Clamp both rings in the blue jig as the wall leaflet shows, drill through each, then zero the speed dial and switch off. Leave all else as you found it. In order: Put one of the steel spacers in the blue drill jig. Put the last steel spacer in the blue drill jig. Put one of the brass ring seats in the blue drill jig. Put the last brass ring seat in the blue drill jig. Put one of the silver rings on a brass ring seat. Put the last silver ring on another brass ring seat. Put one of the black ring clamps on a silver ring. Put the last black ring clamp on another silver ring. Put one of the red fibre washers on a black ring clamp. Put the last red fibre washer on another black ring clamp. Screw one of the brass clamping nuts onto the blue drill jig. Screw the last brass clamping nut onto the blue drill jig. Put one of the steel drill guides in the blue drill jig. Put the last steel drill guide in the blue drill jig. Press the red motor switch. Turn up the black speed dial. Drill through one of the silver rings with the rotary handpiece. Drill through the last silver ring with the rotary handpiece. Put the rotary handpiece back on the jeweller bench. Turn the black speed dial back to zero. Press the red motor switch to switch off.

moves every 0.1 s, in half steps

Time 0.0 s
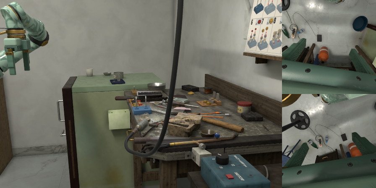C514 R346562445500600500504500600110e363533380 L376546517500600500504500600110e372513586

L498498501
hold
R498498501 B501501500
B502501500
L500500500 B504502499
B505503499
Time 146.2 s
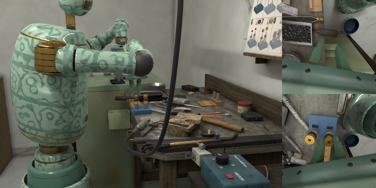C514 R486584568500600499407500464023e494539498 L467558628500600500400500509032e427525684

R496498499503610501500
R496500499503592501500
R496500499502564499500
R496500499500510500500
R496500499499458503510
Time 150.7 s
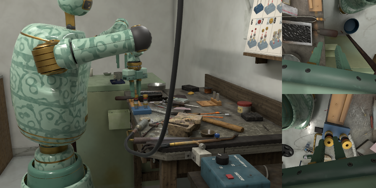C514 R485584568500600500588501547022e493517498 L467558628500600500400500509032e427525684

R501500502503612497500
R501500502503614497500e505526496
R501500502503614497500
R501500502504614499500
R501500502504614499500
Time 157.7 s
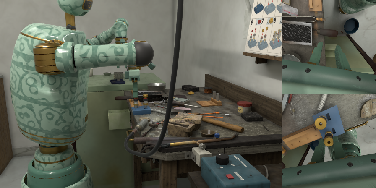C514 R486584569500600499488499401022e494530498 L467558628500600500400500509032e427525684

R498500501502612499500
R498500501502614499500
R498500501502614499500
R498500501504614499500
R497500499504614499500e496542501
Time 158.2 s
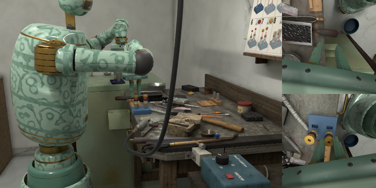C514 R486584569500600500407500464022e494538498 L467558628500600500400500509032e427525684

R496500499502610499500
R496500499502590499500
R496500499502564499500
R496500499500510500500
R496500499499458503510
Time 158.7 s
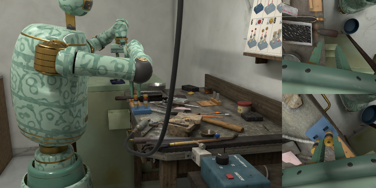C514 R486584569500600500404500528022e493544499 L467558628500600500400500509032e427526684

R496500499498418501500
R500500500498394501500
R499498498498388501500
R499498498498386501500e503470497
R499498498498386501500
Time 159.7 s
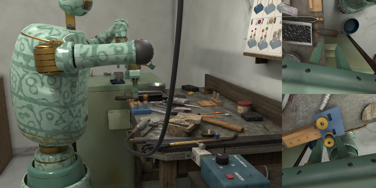C514 R486585569500600500517500402032e494527498 L467558628500600500400500509032e427526684

R499498498498388501500
R500498500498388501500
R500500500498386501500
R500498500498386501500
R499498498498388501500
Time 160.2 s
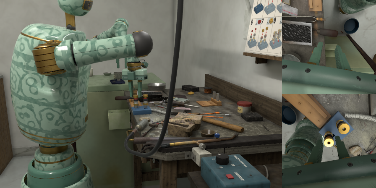C514 R486585569501600500595499470032e494520498 L467558628500600500400500509032e427526684

R500498500498388501500e497484503
R500500500496386501500
R500500500496386501500
R499498498498388501500
R499498498499388503500
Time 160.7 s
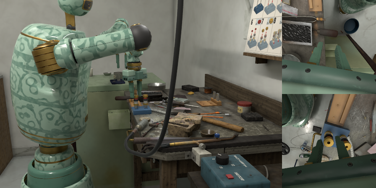C514 R486585569500600500572500570032e493515499 L467558628500600500400500509032e427526684

R500498500499386503500
R500500500498386501500e498492501
R500498500498388501500
R499498498498390501500
R499500498498408501500
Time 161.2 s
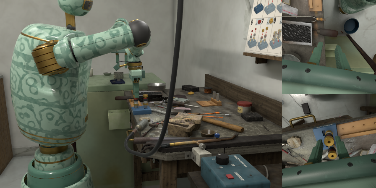C514 R486584569500600501473499596032e492511499 L467558628500600500400500509032e427526684

R497500499498432501500
R498498501498462501500
hold
hold
R500500500
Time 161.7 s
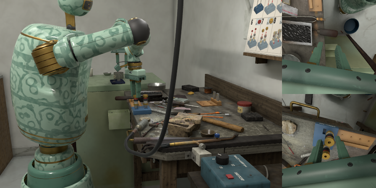C514 R486584569499600500443500582032e491510500 L467558628500600500400500509032e427526684

R500500500502500499483
hold
hold
hold
R501498497499504498500
R501498497500524500500
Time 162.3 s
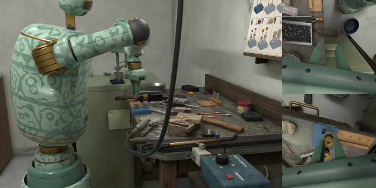C514 R485585569500600501444499583022e491510500 L467558628500600500400500509032e427526684

R499500498500550500500
R500500500500578500500
R500502500502602499500
R500502500501614497500
R500502500501614497500e506522494
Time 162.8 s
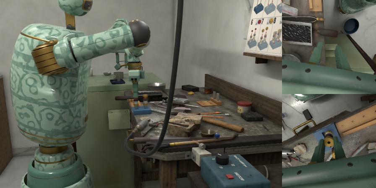C514 R485585569500600500518500598022e492512499 L467558628500600500400500509032e427526684

R500504500504614499500
R500504500504614499500
R500502500504616499500
R500502500504614499500
R501502502503614497500
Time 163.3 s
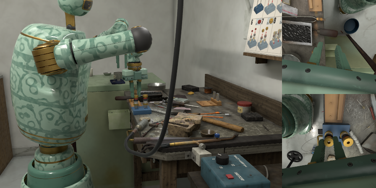C514 R485585568499600500596501529022e493518498 L467558628500600500400500509032e427526684

R501502502503610497500
R501502502503590497500
R501502502501566497500
R501502502502556499500
R501502502502554499500
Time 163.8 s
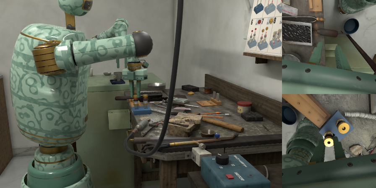C514 R485585568500600499588500453022e494521498 L467558628500600500400500509032e427526684

R501502502501556497500
R501502502501556497504
R501502502501554497500
R501502502501554497500
R501502502502554499500e502522499
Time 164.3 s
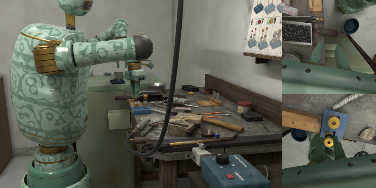C514 R485585568500600499552499415022e494524498 L467558628500600500400500509032e427526684

R501502502502554499500
R501502502501554497500
R501502502501554497500
R501502502504554499500
R501502502502554499500
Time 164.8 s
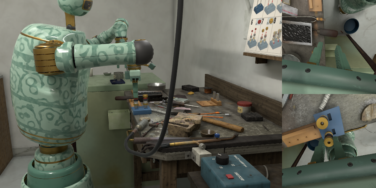C514 R485585568500600499503499400022e494529498 L467558628500600500400500509032e427526684

R501502502502554499500
R500502500502556499500
R500502500502556499500
R500502500502552499500
R500502500502540499500
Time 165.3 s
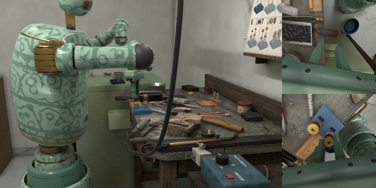C514 R486585568500600500454499411022e494532498 L467558628500600500400500509032e427526684

R500502500500528500500
R500500500500500500500
hold
hold
hold
hold
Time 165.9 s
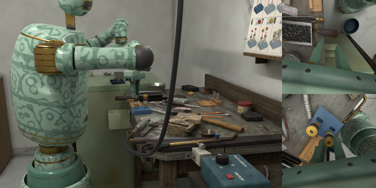C514 R486585568499600500448500415022e494533497 L467558628500600500400500509032e427526684

R500500500500498500510 L502500499500500500495
L515502495502504499500
R498496501 L533506490503510497500
R497480499 L560510484506520494500
R499462492 L582514479507526491500
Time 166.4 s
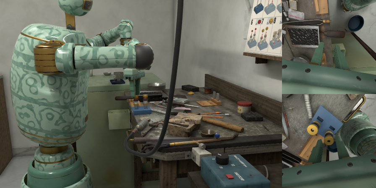C514 R485582568500600500448500414032e494532498 L477559626503600504402502520027e434522683

R501456455 L599516473509530490500
R498460413 L608516469509534488500
R498464384 L614516467510536488500
R498466371 L612518470510534488500e575478456
R498468365 L611518470510534488500e570482453
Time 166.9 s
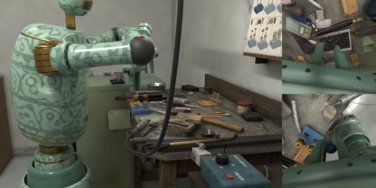C514 R486572541500600501449501414032e494525474 L507564618514599511413507550027e456514673

R497466363 L612516470510536486500e565486451
R499466362 L614516467510536486500
R499468362499502503500 L612516468510536486500
R499468362 L614518469510536488500
R498468365 L614516469510536488500
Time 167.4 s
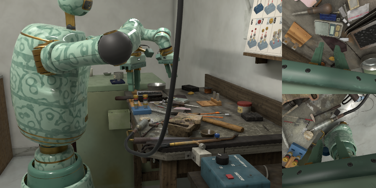C514 R486563504500600501448501415032e478520437 L539569610527595513436508576027e474513658

R496468372 L612516470510536486500
R497472386 L612516468510534486500
R496480414 L614516467510534488500
R499488445 L614516467510536488500
R501492474 L614514469510536486500
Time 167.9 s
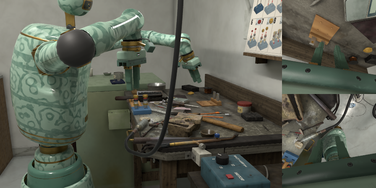C514 R486558481500600501448501415032e455519418 L570574601540591511464505593027e488518640

R499498492 L612514468510536486500
L598516471510532488500
L582518474509528488500
L550522486504516492500
R498498501 L522526496
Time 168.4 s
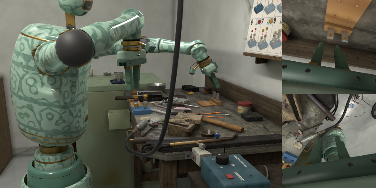C514 R486558480500600500448500415032e455519418 L590580595548587506486500599027e496528617

L506516500
L500504500501500497500
hold
L500498500
hold
L500502500
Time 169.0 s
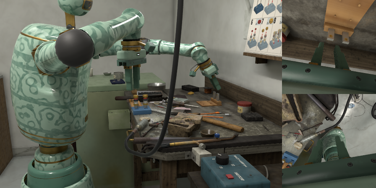C514 R486558481500600500448500415032e455519418 L591582595549587507486500599027e496529616

L498516501
L496532501500502500500
L496538501
L498540501
L500536500
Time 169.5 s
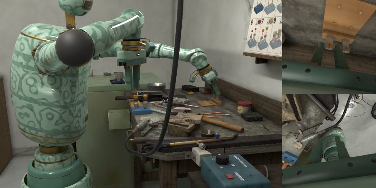C514 R486558481500600500448500415032e455519418 L591590595549587507487500599027e496534616

L497530499
L498514501
L499504503499500498482
hold
L498498501500500500500
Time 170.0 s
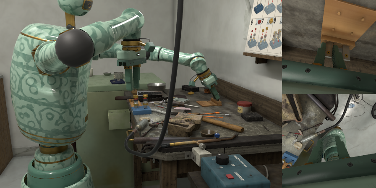C514 R486558481500600500448500415032e455519418 L591594595550586506487500599018e496536616

hold
L499496498
L500486500
L500472500
L498456501
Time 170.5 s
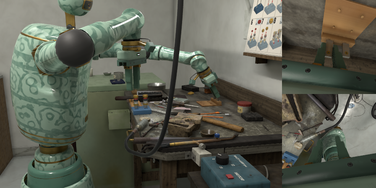C514 R486558481500600500448500415032e455519418 L591592595550587506487500599017e496534616

L497442499
L493418498
L483402494500496500500
L453428483500476500500
L422466473500456500500
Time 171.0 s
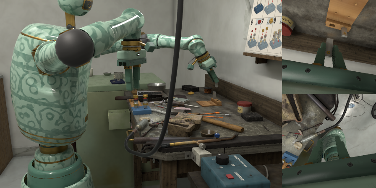C514 R486558481500600500448500415032e455519418 L586572593550586510480500598017e494521621

L404490469500448500500
L399498469501448502500e492466503
L398498465499448503500e498474488
L397500463499448503500
L397500463501448502500
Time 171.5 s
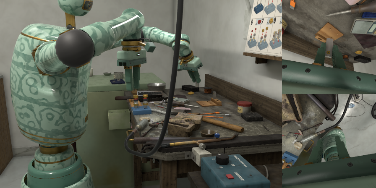C514 R486558481500600500448500415032e455519418 L559571584539586531437501577017e492512622

L395498464501448502500
L395498462501448502500
L395500462500448500500
L395500462500448500500
L394498460501448502500
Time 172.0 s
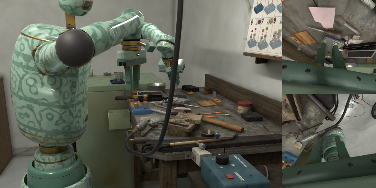C514 R486558481500600500448500415032e455519418 L531571573521587546408501539017e492506613

L394500460501448502500e504508464
L396500459501448502500e505516468
L396500459501448502500e506520470
L401504462500452500500
L432528476500468500500
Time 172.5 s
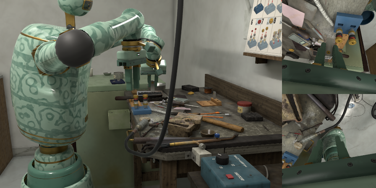C514 R486558480500600500448500415032e455519418 L504571562497587550400501493017e494510605

L466554495501484502500
L488566507
L495564510
L495552510
L497538510
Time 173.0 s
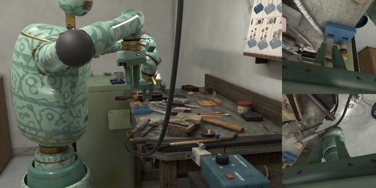C514 R486558481500600500448500415032e455519418 L500587563493586550401500486017e496522605

L498520505
hold
hold
hold
L498502505498498501500
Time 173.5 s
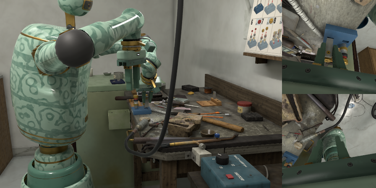C514 R486558481500600500448500415032e455519418 L499589564493586550401500486017e496524606

L496504508
L496506508
L496506506
L497504503
L498504501
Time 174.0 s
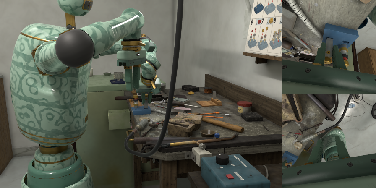C514 R486558481500600500448500415032e455519418 L499591565492587549401500485017e496525608

L500508500
L500510500
L500512500
L498512501
L498510501
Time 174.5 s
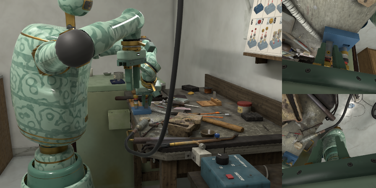C514 R486558481500600500448500415032e455519418 L499594565492587549401500485017e496527608

L500506500499500498500
L500502500
hold
hold
L500502500500500500510
L500502500498500501509
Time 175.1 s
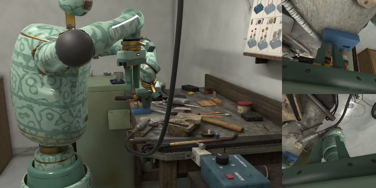C514 R486558481500600500448500415032e455519418 L499595565493587549401500485027e496528608

hold
hold
L498488501
L498472501
L499454498e498474501
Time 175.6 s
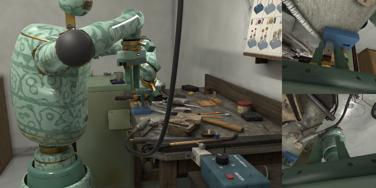C514 R486558481500600500448500415032e455519418 L499593565493587548401500485026e496526608

L500436494e497462497
L515432499502506499500e494448500
L538442512502518499500
L565460527500532500500
L585484541500542500500
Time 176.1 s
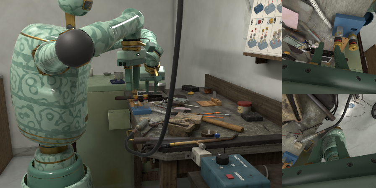C514 R486558480500600500448500415032e455519418 L507578568500587549400500499026e494514610

L596496546500548500500
L598500547500550500500
L598498547500548500500e495496538
L598500547500550500500e497508539
L600502547501550497500
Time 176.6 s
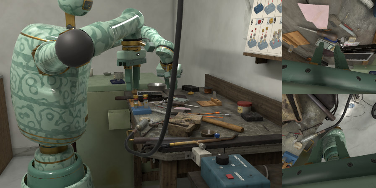C514 R486558480500600500448500415032e455519418 L534577581521587545410499543026e493511620

L599502545499550498500
L597500544499550498500
L597500544499550498500
L597500544499550498500
L597500544499550498500
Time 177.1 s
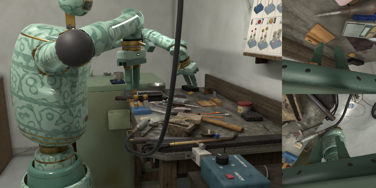C514 R486558481500600500448500415032e455519418 L561577593539587530439500579026e491515629

L597500544499552498500
L597502544499552498500
L588502538499548498500
L577506531499544498500
L555514523499532498500
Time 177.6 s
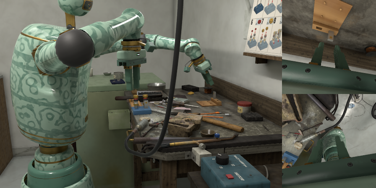C514 R486558481500600500448500415032e455519418 L585578604548587510481500598026e493524628

L528526513
L510524505
L503512501499500498500
hold
hold
